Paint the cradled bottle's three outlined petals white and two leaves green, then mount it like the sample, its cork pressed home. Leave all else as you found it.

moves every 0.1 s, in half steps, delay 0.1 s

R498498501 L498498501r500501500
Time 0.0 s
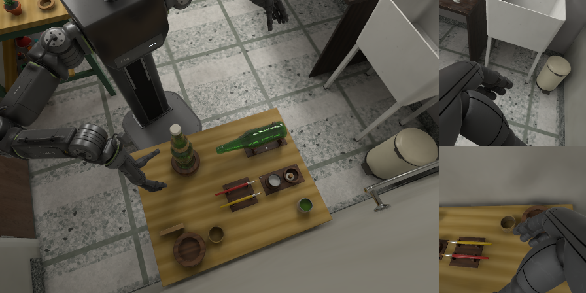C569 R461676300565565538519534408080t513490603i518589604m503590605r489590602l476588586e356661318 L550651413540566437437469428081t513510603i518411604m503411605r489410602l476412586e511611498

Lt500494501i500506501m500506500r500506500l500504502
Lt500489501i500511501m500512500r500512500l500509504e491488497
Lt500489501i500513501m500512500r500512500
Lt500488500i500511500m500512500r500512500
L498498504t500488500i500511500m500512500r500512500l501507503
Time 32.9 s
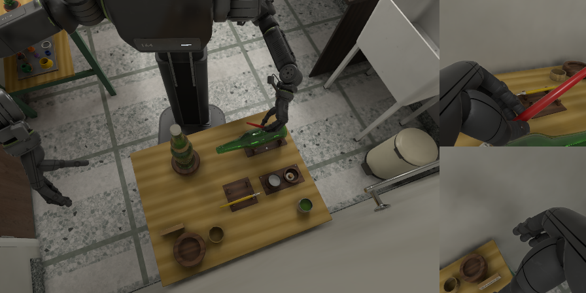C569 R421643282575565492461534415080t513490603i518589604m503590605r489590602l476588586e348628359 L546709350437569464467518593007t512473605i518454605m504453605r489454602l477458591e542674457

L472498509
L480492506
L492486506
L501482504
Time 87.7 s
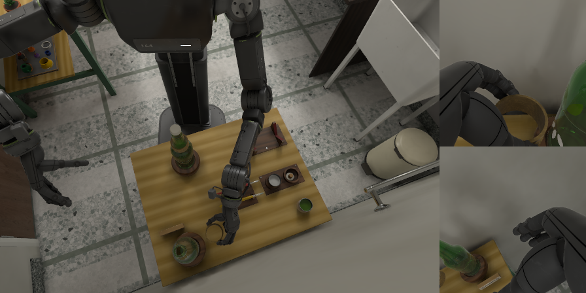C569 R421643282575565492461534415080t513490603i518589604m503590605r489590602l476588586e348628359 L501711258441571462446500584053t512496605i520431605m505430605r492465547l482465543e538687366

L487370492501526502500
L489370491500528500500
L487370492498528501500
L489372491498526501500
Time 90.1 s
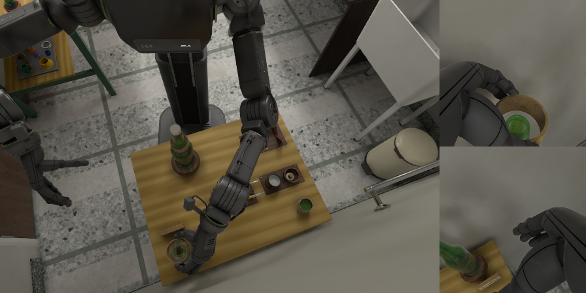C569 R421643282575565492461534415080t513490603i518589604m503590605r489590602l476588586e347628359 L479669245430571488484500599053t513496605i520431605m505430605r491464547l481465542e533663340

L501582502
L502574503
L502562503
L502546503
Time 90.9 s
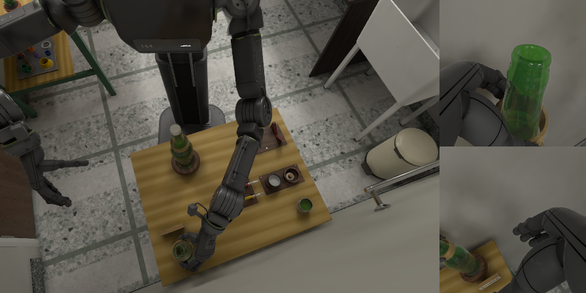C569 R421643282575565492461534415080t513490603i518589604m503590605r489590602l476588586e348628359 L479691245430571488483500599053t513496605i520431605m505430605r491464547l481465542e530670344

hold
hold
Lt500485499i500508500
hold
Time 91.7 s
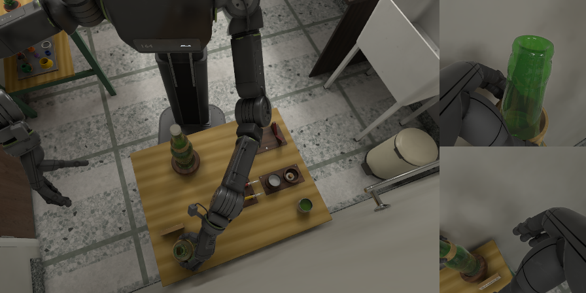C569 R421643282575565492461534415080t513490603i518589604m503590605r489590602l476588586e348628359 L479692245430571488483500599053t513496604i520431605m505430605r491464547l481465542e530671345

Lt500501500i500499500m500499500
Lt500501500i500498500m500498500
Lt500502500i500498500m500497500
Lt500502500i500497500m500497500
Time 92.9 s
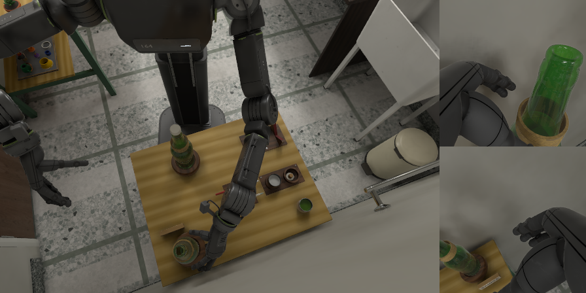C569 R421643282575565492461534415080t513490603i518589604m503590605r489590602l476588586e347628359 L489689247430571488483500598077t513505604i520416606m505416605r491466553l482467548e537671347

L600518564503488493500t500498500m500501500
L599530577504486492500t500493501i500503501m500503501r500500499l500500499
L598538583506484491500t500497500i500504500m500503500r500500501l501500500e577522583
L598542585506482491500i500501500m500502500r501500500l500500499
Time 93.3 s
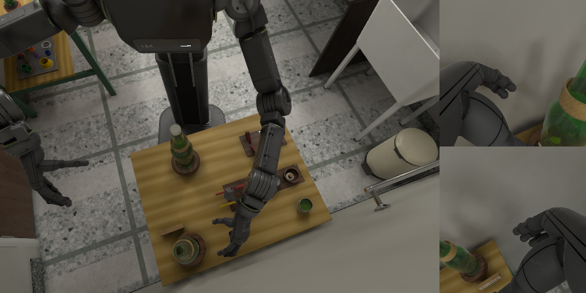C569 R421643282575565492461534415080t513490603i518589604m503590605r489590602l476588586e347628359 L506691256434573484476499597070t513502605i520418606m505419605r491466555l482467550e549676357

L598542585506482491500t500495500i500502500m500503500r500500499
L597542584505482489500t500499499i500501499m500504500r500500501l500500501
L597542584505484489500t500498500i500503500m500505500r500500501l500500501
L597542584503484491500t500498500i500504500m500505500r500500501
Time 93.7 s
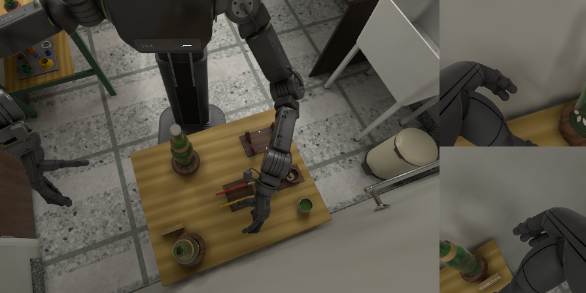C569 R422643282575565492461534415080t513490603i518589604m503590605r489590602l476588586e348628359 L524699270440577480466498594062t513497605i520422606m505423605r492466555l482467549e562678374

L597542584504482492500t500496500i500504500m500505500
L597542584506482491500m500505500
L597542584506482491500i500503500m500504500
L597542584505482489500t500497500i500504500m500505500
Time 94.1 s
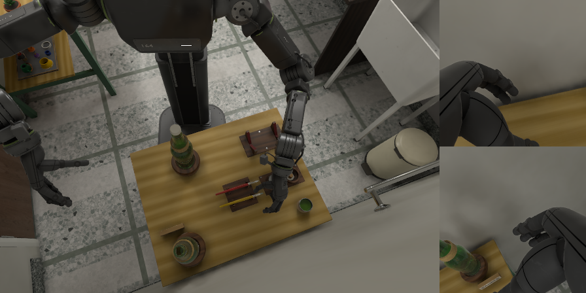C569 R422643282575565492461534415080t513490603i518589604m503590605r489590602l476588586e348628359 L539705283446580476457498590055t513494605i520426606m505428605r492466556l482467550e571677390

L597542584505482489500t500496500i500504500
L597542584505482489500i500504500m500505500
L597540584506482491500t500496500i500504500
L596542582506482491500t500496500i500504500m500504500
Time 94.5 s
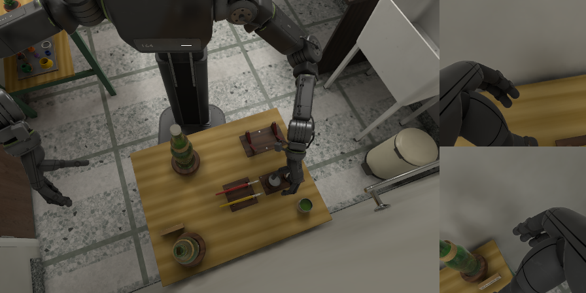C569 R422643282575565492461534415080t513490603i518589604m503590605r489590602l476588586e348628359 L558714299455585472446499584045t513490605i520431606m505434605r492466556l482467550e578672406

L591548576504482492500t500496500i500505500
L578556568503486491500t500496500i500505500m500502500
L553560546503490493500t500499500i500501500
L526554523t500494499i500503499m500503499r500500499l500500499
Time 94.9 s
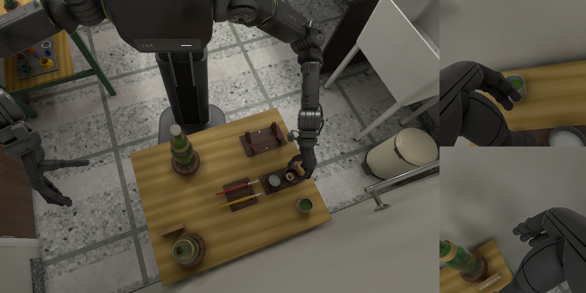C569 R422643282575565492461534415080t513490603i518589604m503590605r489590602l476588586e348628359 L575722312462587470438499578036t513486605i520436606m505438605r492466556l482467550e579668417

L507536507t500498500i500502500m500501500l501500500
L499518503t500496499i500503499m500502499
Lt499500500i500501500m500499500l500500501
hold
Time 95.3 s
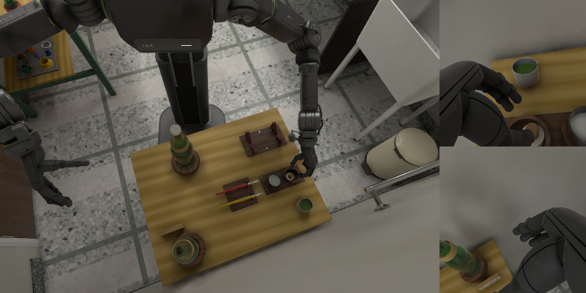C569 R422643282575566492461534415080t513490603i518589604m503590605r489590602l476588586e348628359 L578730315464588470436500577031t513482604i520439605m505440605r492466555l483467550e577670418

Lt500501500
L498500501
L495512496r500500501l500500499
L491526494
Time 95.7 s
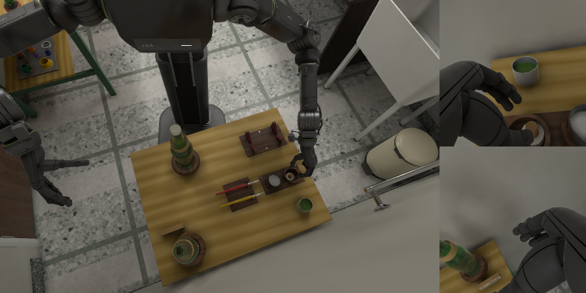C569 R422643282575566492461534415080t513490603i518589604m503590605r489590602l476588586e348628359 L578730315464588470436500577031t513482604i520439605m505439605r492466555l482467551e577670418

L490534492
L491538494t500499500i500501500m500501500
L493532497t500496500r500500499
L496528501t500499500
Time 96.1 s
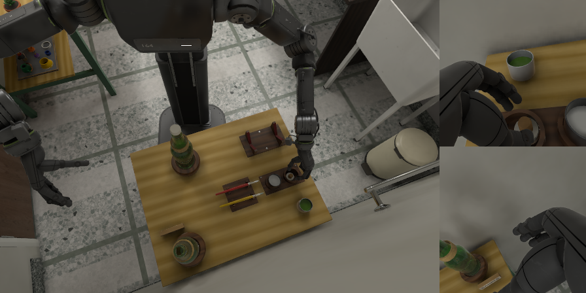C569 R422643282575566492461534415080t513490603i518589604m503590605r489590602l476588586e348628359 L577735313464588470436500577031t513482604i520439605m505439605r492466556l482467550e575674416

L498516501t500496500i500502500m500501500
Lt500501500i500501500
Lr500500501
Lt500499500i500502500m500502500
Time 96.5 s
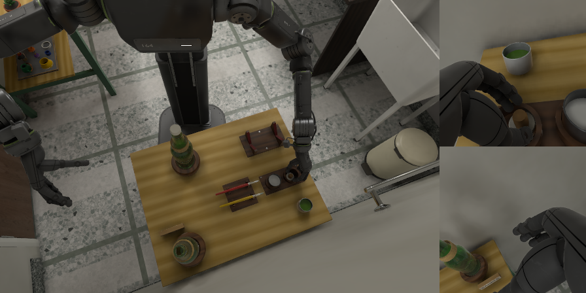C569 R422643282575566492461534415080t513490603i518589604m503590605r489590602l476588586e348628359 L576739313464588470436500577026t513479604i520441605m505440605r492466555l482467550e573675415

Lt500496500i500504500m500504500
hold
Lt500496500i500504500m500504500
Lt500497500i500504500m500504500
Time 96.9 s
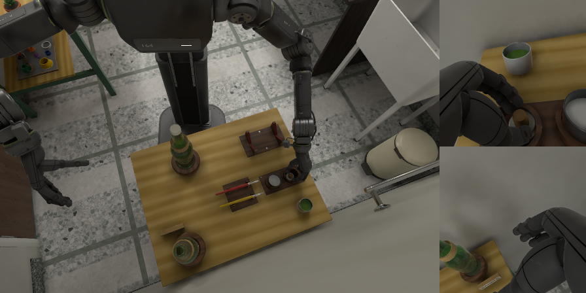C569 R422643282575566492461534415080t513490603i518589604m503590605r489590602l476588586e348628359 L576739313464588470436500577021t513477604i520444605m505444605r492466556l482467550e573675415

Lt500497500i500504500m500504500
Lt500497500i500504500m500504500
Lt500497500i500504500m500504500
Lt499497500i500505500m500504500
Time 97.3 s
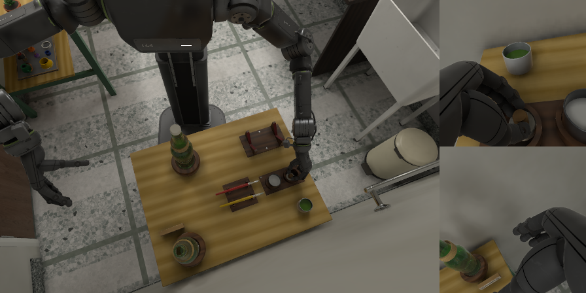C569 R422643282575566492461534415080t513490603i518589604m503590605r489590602l476588586e348628359 L576739313464588470436500577013t513474604i520448605m505448605r492466556l482467550e573675415

Lt500501500i500499500m500504500
Lt500498500i500501500m500501500
Lt501491498i499504499m500502499r500500498
Lt501487496i499506498m500503498l501500498
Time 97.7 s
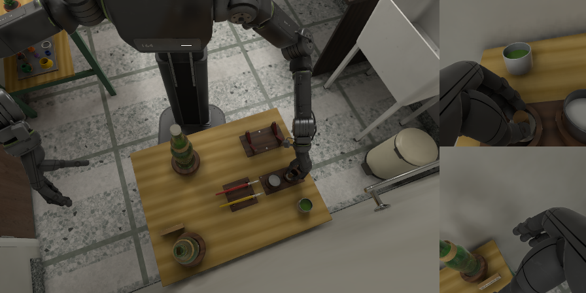C569 R422643282575566492461534415080t513490603i518589604m503590605r489590602l476588586e348628359 L576739313464588470436500577012t513475605i520449606m505451605r492466556l482467550e573675415

Lt500490497i499505498m500503498r500500497
Lt500490497i499505498m500504498
Lr500500498l501500498
Lt501490497r500500498
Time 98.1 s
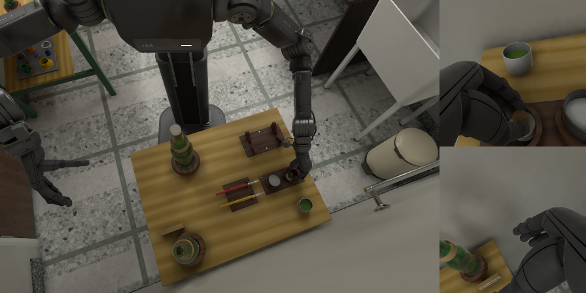C569 R422643282575565492461534415080t513490603i518589604m503590605r489590602l476588586e348628359 L576739313464588470436500577009t513472604i520450605m505450605r492466553l483467548e573675415

Lm499505498r500500498l500500498
Li499506498r500500498l500500498
Lr500500498
Lt501489496r500500498l500499498
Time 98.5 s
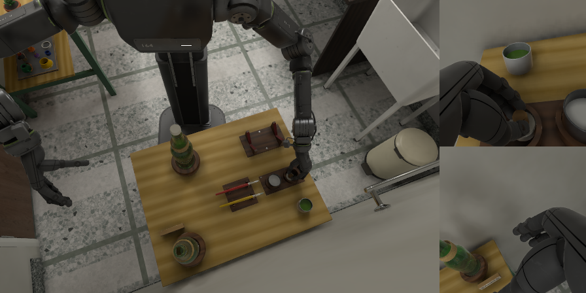C569 R422643282575565492461534415080t513490603i518589604m503590605r489590602l476588586e348628359 L576739313464588470436500577009t513472604i520450605m505450605r492466551l483467546e573675415

Lr500500498
L498500501
hold
Lr499499499l500499499
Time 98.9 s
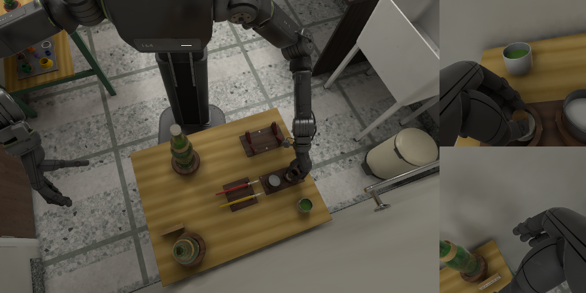C569 R422643282575565492461534415080t513490603i518589604m503590605r489590602l476588586e348628359 L576739313464588470436500577009t513472604i520450605m505451605r492467549l482466544e573675415

hold
hold
Lt501491497i499505498r500499499
Ri501500500r500493501l500499501
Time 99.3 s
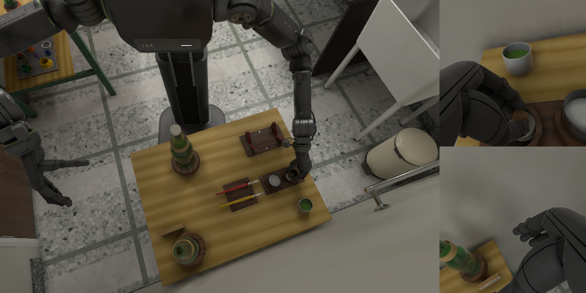C569 R422643282575565492461534415080t513490603i518589604m503590605r489590602l476588586e348628359 L576739313464588470436500577009t513472604i520450605m505451605r491466548l482465543e573676415

Rm501500500r500468497l501483506
Ri502500500m502500500r501447476l505456499 L498500501
Rr502454458l506447476
Rr502475461l504463460
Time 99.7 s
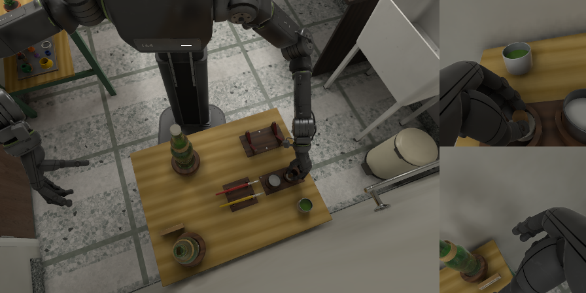C569 R422643282575566492461534415080t513490603i519589604m504590605r490558599l478569592e348628359 L576739313464588470436500577009t513472604i520451605m505451605r492465547l482465543e573676415

Rr500496477l501487466
Rr500499493l500501485
Rr500500495l501501495
Rr501500498 L498488501
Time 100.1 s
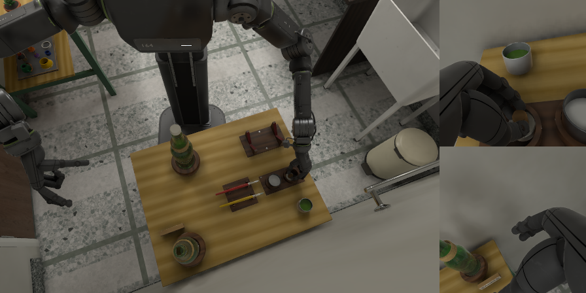C569 R422643282575566492461534415080t513489603i520589604m505590605r491534559l482533552e348628359 L576739313464588470436500577009t513472604i520451605m505451605r492465547l482465543e573676415

Rr501500498 L498468501t501488496i499506498m500506497r500499500
Rr500500498l500500499 L494442499499500503500t501489497m500505498e522474507
L486418497501498509500t501491498i499505499e532462507
L474410494505496518500e533460499
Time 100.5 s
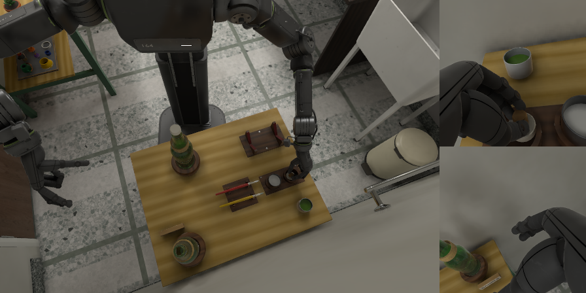C569 R422643282575566492461534415080t513489603i520589604m505590605r492534556l483533550e348628359 L576735313464588470436499577009t513472604i520451605m505451605r492464547l482465543e575674416

L459418490509494530500t501490497i499506498
L448434485512492538500t501488496i499507497m500506497
L443440484512492543500t501487495
L443444484513492544500
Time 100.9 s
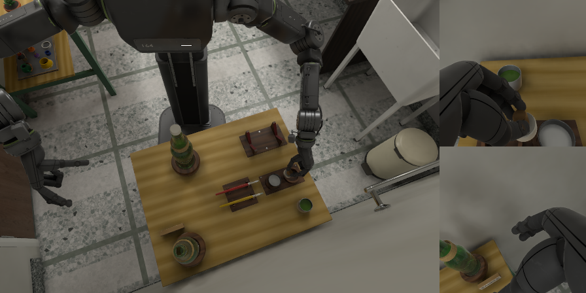C569 R422643282575565492461534415080t513489603i520589604m505590605r492534555l482533550e348628359 L569721311452583473434486574009t513472604i520451605m505451605r492464547l482465543e579668415

L443444484512492545500
L443444484511492544500i498507498
L441444485512492543500
L441444485512492543500
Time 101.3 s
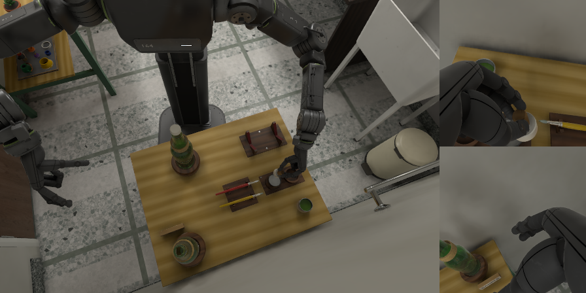C569 R422643282575566492461534415080t513489603i520589604m505590605r492534555l482533550e348628359 L559710308432569475437463569008t513471604i520450605m505451605r492464547l482465543e581667411

L441444485512492543500
L441444485512492543500
L441444485512490543500
L441446485512490543500
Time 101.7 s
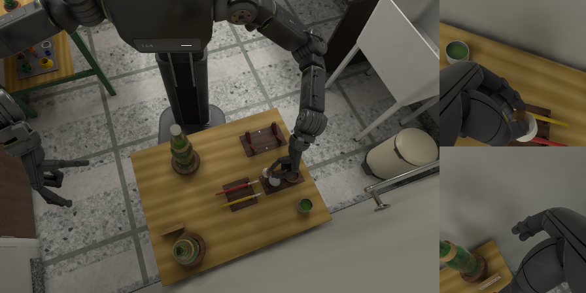C569 R422643282575566492461534415080t513489603i520589604m505590605r492534555l482533550e348628359 L548700305418552476446443562008t513471604i520450605m505451605r492464547l482465543e580669406

L439446486512492543500
L439446486512492543500
L439446486511492544500
R508498504501500497500t500502501i500497501m500499500 L439446486511490544500
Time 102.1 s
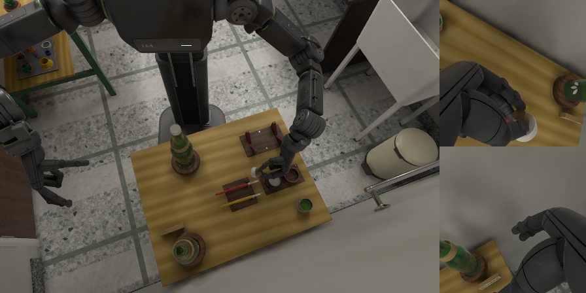C569 R422643282575566492461534415080t513489603i520589604m505590605r492534555l482533550e348628359 L536690302408531475460426553008t513471604i520450605m505451605r492464547l482465543e577672401

R527498508500502490500t500508502i500495502m500496501r500500499l500500499 L439446486512492543500
R555498513502504482500t500504501i500495501m500495500r500501500l501500500 L438446487512492543500
R583498518503508473500t500503501i500497500r500500501l500500501 L438446487512492543500
R604498520505508465500t500505500i500498500m500496500r500500501l500500501 L438446487511490544500
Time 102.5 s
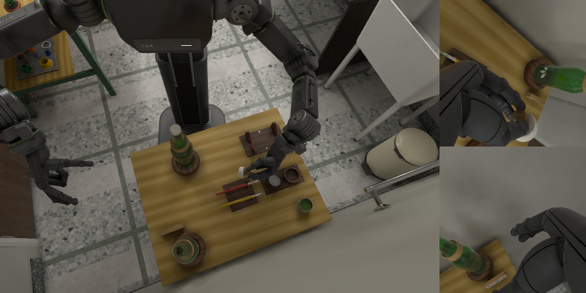C569 R426642282578562491461536415078t513495605i520585606m505586606r492534555l482533549e348629358 L525680299405509471478414545008t513471604i520450606m505451605r492464547l482465543e573676396

R615496523504510461500t500505500i500501499m500496500 L439446486512490543500
R619496525505510458500t500509500i500497499m500491500e543528456 L438446487512490543500t500489497i498509497m500507497
R620496526505510458500t500503499i501496498m500496499e546528454 L435446487512492543500
R620498526506510459500t500503500i501508498m500493500e558538450 L435446487511492544500
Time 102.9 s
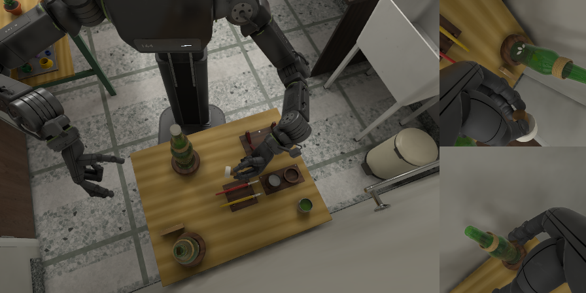C569 R446642286589543487466547419067t513500605i519580607m505581606r492534556l482533550e354633351 L514670296407487465499407538008t513471604i520450605m505451605r492464547l482465543e568680391

R619500525505510462500t500504500m500495500e567546449 L435446487511492544500t501487496i499507497
R612504522504508468500t500505500i500509499m500495500e574548452 L436444488512492543500
R599514517501504477500m500495500e569542459 L436446488512490543500
R581520512501502487500t500504500 L443452491511492536500
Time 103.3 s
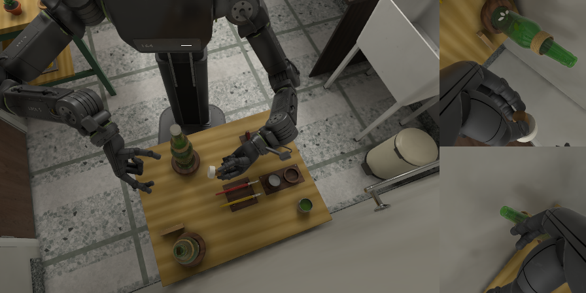C569 R467641289596523483473557422062t513505605i520587605m505573605r492534556l482533550e365640342 L503660293416466459522408531009t512472604i520451605m505451605r492464547l482465543e560685386

R562522508t500508500i499494502m500495500r500500499l500500499 L453460491509494530500t501491498i499505499m500504498
R541516506t500501500i500498500m500499500 L468472496505496521500
R522510504i500493500
Rt500498500i500491499 Lt501491497
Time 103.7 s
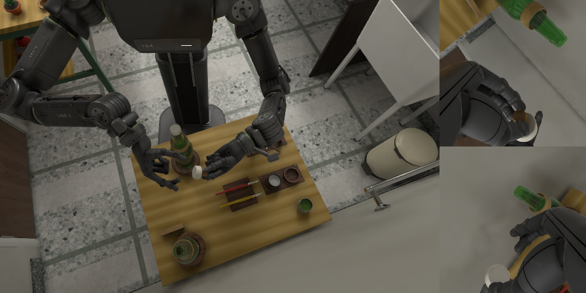C569 R479644290597517482476558423052t513511605i520583606m505569605r492534555l482533550e375645337 L495652291425453453539412527009t512472604i520451606m505451605r492464547l482465543e553688382

Ri500490500l500500501
Rt500502500i500497500m500499500
Rt501517498i500496501m500492499r500500499l501500499
Rt500499500i500499500m500501500r500500501l501500500
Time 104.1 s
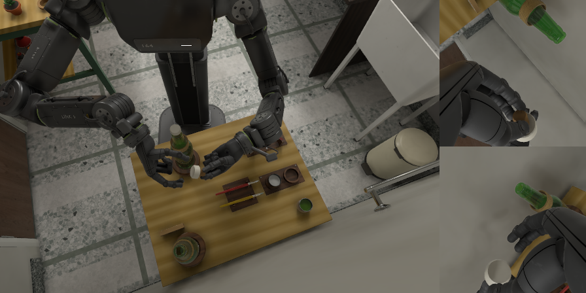C569 R481645290597517482476558423050t513509605i520574606m505570605r492534555l482533550e376646337 L494651291427452452540412527009t512472604i520450606m505451605r492464547l482465543e552689382

Ri500497500m500502500
R498496504t499491500r500500501
Rt500497500i500502500m500501500
Rt500499500i500498500
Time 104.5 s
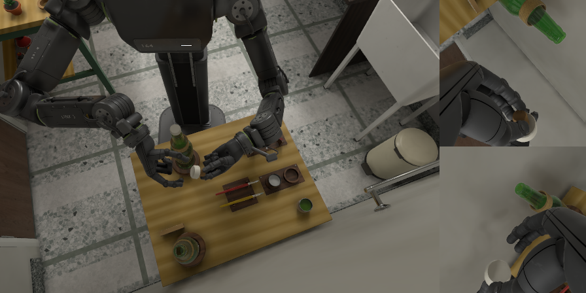C569 R481645290597517482475558423048t513510605i520572606m505569605r492533556l482533550e376646337 L494651291427452452540412527009t512472604i520450606m505451605r492464547l482465543e552689382

hold
hold
R508504502
R520508501t500501500m500499500
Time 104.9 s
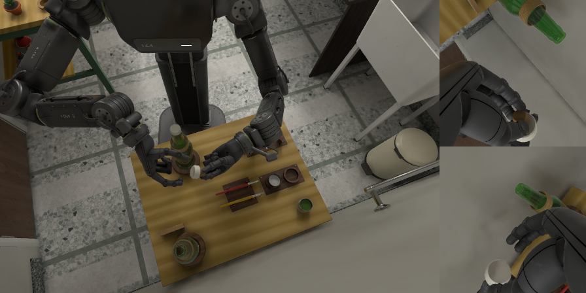C569 R480645290597517482475558423048t513509605i520570606m505569605r492533556l482533550e376646337 L494651291427452452540412527009t512472604i520450606m505451605r492464547l482465543e552689382

R527510501t500504500m500498500
R528510502t500510499i500497499m500495499r500501498l500500499
R524510503498502501500t500501500i500500499m500499500r500501500l499500500
R519508504t500509499i500495499m500495499r500500499l500500499
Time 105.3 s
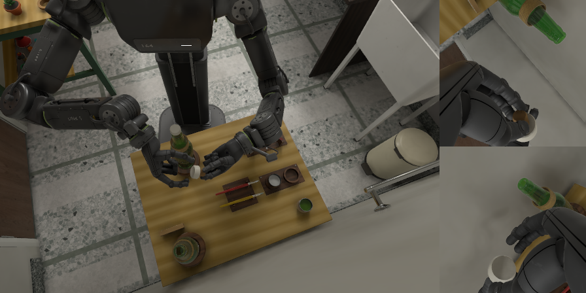C569 R484646290597517482476558423043t513513604i520569606m505567605r492534555l482533550e379647335 L494651291427452452540412527009t512472604i520450606m505451605r492464547l482465543e552689382

R512504504t500496500i500499500m500502500r500500501l500500501
hold
Rm500503501
Rt500502500i500498500m500498500
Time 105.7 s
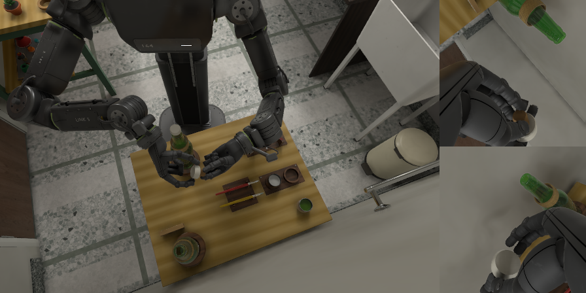C569 R487648290597518481475558422040t513514604i520567605m505567605r492534555l482533550e382648335 L494651291427452452540412527009t512472604i520450606m505451605r492464547l482465543e552689382

Rt500505500i500495500m500496500
Rm500495500
Rt500504500i500495500m500496500
Rt500504500i500496500m500496500
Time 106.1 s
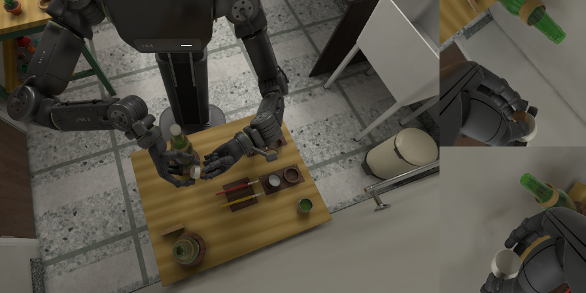C569 R487648290597518481475558423035t513516604i520563605m505564605r492534556l482533550e382649335 L494651291427452452540412527009t512472604i520450606m505451605r492464547l482465543e552689382

Ri500496500m500496500
Rt500503500i500496500m500496500
Rt500499500i500496500m500496500
Rt500506499i500498500m500498500l500500499
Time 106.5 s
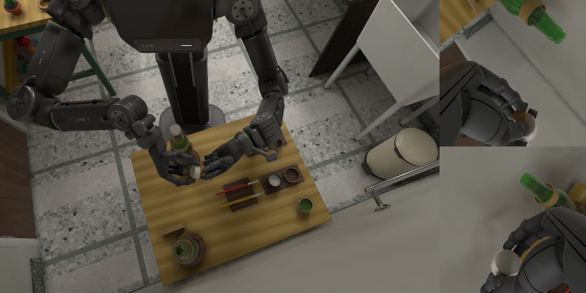C569 R487648290597518481475558423028t513518604i520559605m505560605r492534556l482533550e382649335 L494651291427452452540412527009t512472604i520451606m505451605r492464547l482465543e552689382

Rt502520494i499492498m500492497r500500498l500500498
Rt503533488i498487496m500487495l501500498
Rt504533486i498484494m500485493r500500497l501500498
Rt504533486i498482494m499483493l501500498
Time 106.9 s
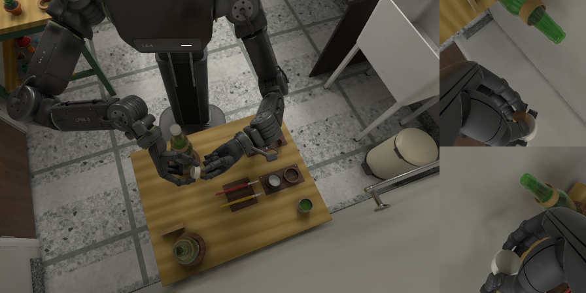C569 R487648290597518481475558423025t513521604i520558605m505559605r492534554l482533549e382649335 L494651291427452452540412527009t512472604i520451606m505451605r492464547l482465543e552689382

Rr500500498
Rr500500498l500500498
Rr500500498l500500498
hold
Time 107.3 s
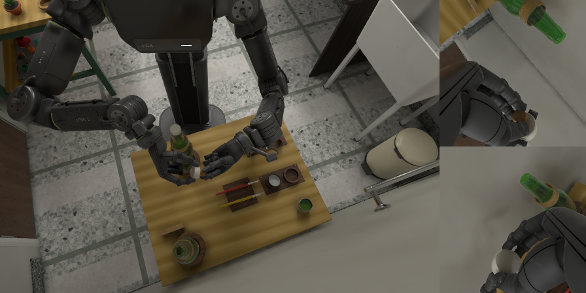C569 R487648290597518481475558423024t513521604i520558605m504558605r492534552l483533547e382648335 L494651291427452452540412527009t512472604i520451606m505451605r492464547l482465543e552689382

Rr500500498l500501498
Lt501494498i499504498m500503498
Lt500498499i500502499m500501499
Rr500501498l500501499 L498496501t500501500i500499500m500499500
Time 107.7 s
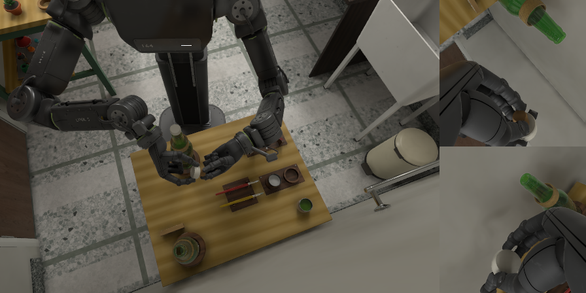C569 R487648290597518481475558422024t513521604i520558605m504558605r492534550l482534545e382648335 L494651291427452452540412527009t512473604i520451606m505451605r492464547l482465543e552689382

Lt500501500i500499500m500499500
Lt500502500i500498500m500498500
L498498504t500502500i500497500m500497500
R497498502t503533485r499501499l500500499 L501500504t500506500i500492500m500493500r500501501l500500501
